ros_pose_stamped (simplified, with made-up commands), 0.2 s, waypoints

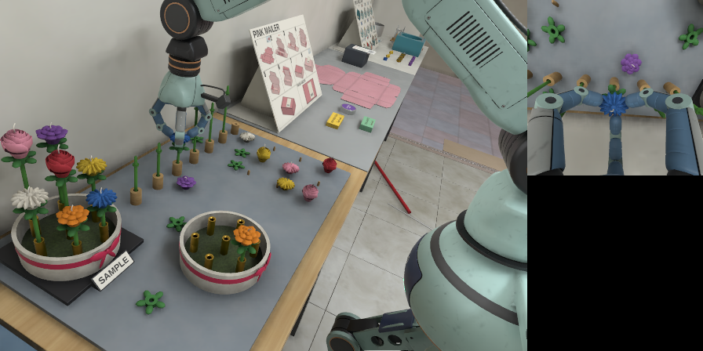R 586 51 101, 0 1 -100, 42 91 1, 34, tips 0 -27 133, 21 12 133, -20 12 133. Base. Camera 186 638 512, 26 -79 -55, -89 -42 18
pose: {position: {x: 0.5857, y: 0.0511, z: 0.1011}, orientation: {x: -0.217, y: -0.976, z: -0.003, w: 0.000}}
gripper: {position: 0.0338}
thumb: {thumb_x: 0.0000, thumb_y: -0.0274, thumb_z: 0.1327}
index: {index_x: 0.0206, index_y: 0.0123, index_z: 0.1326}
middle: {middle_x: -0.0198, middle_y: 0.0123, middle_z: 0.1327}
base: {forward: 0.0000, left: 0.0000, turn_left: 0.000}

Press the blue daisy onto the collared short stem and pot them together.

pose: {position: {x: 0.5857, y: 0.0512, z: 0.0921}, orientation: {x: -0.217, y: -0.976, z: -0.003, w: 0.000}}
gripper: {position: 0.0190}
thumb: {thumb_x: 0.0000, thumb_y: -0.0242, thumb_z: 0.1314}
index: {index_x: 0.0148, index_y: 0.0093, index_z: 0.1295}
middle: {middle_x: -0.0145, middle_y: 0.0090, middle_z: 0.1297}
